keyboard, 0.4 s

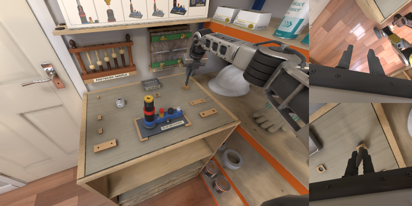R 193 355 603, -2 96 27, 100 0 9, 11. L -363 231 111, 0 100 0, 85 0 -53, 35. Base. Head -13 44. Camera 470, 0 69 72, 100 0 0

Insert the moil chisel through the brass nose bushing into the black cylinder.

R> a14 r53 s18 x11
